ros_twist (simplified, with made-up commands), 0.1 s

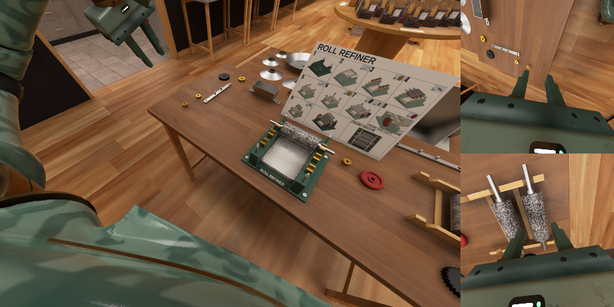R 499 -628 934, -1 0 -100, -27 -96 0, 55. L 462 378 1144, 36 0 -93, -90 26 -34, 34. Base. Camera 150 29 1318, 53 23 -82, 40 -92 0

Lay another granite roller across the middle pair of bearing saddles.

right_twist: {linear: {x: -0.012, y: 0.005, z: -0.133}, angular: {x: 0.02, y: -0.03, z: 0.00}}
right_gripper: {position: 0.066}
left_twist: {linear: {x: 0.000, y: 0.000, z: 0.000}, angular: {x: 0.00, y: 0.00, z: 0.00}}
left_gripper: {position: 0.034}
cmd_vel: {linear: {x: 0.000, y: 0.000}, angular: {z: 0.00}}
